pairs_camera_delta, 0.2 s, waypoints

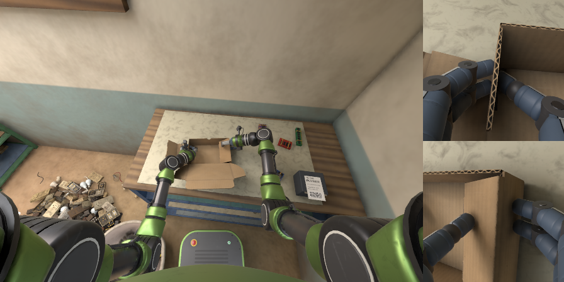R 91 28 937, -43 22 87, 90 9 42, 37, tips 0 -28 145, 12 26 146, -12 26 146. L -131 38 965, -3 -32 95, 100 -2 2, 0, tips 0 7 144, 12 -6 146, -12 -7 147. Base. Head 0 56. Camera 1719, 0 -56 -83

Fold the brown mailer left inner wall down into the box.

R: position x=+1 y=-1 z=+22 rotation rx=+8.9 ry=+7.9 rz=-1.7 grip=-7 thumb thumb_x=+0 thumb_y=+4 thumb_z=-1 index index_x=+0 index_y=-3 index_z=+0 middle middle_x=+0 middle_y=-3 middle_z=+0 | L: position x=+1 y=+9 z=+7 rotation rx=-0.4 ry=+0.2 rz=+0.3 thumb thumb_x=+0 thumb_y=-24 thumb_z=-14 index index_x=+0 index_y=+21 index_z=-11 middle middle_x=+0 middle_y=+21 middle_z=-12 | base forward=+0 left=+0 turn_left=+0.0 | head pan=+0.1 tilt=+0.0
